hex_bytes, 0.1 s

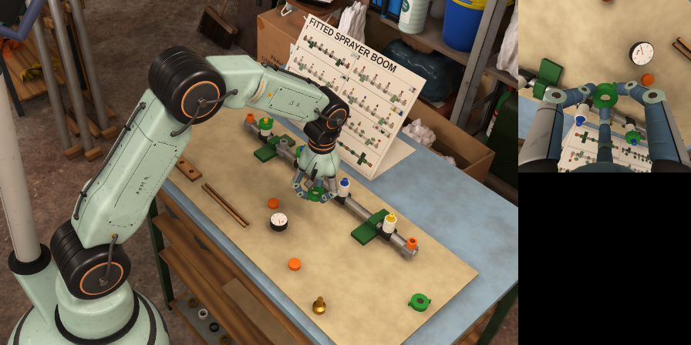R 136 989 914, -1 100 -1, -65 0 76, 32, tips 0 -22 146, 21 13 146, -22 13 146. Base. Camera 1104, 0 71 70, 100 0 0

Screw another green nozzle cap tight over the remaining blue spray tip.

7057BC7CE7F48035BDE12800800800800800800800800800800800800
